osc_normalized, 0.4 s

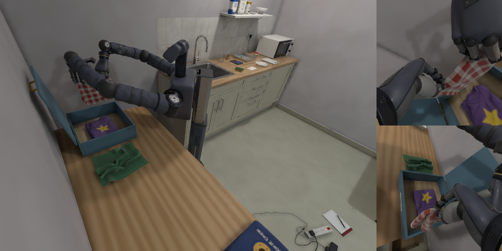R 552 -11 1130, 0 0 -100, -8 100 0, 0, tips 10 37 123, 21 47 125, 9 52 126, -13 49 122, -27 49 109. L 672 72 1129, 0 0 -100, -57 82 0, 0, tips 18 -37 125, 22 -52 126, 7 -52 126, -12 -47 122, -27 -49 110. Base. Camera -60 1085 1690, 2 -79 -62, -99 -9 9

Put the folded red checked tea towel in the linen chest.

[-0.001, -0.003, 0.000, 0.000, 0.000, 0.000, 1.00, 0.000, 0.000, 0.000, 0.000, 0.000, 0.000, 0.000, 0.000, 0.000, 0.000, 0.000, 0.000, 0.000, 0.000, 0.000, 0.003, 0.000, 0.003, 0.000, 0.000, 0.000, 1.00, 0.000, 0.000, 0.000, 0.000, 0.000, 0.000, 0.000, 0.000, 0.000, 0.000, 0.000, 0.000, 0.000, 0.000, 0.000, -0.001, 0.000, 0.228]
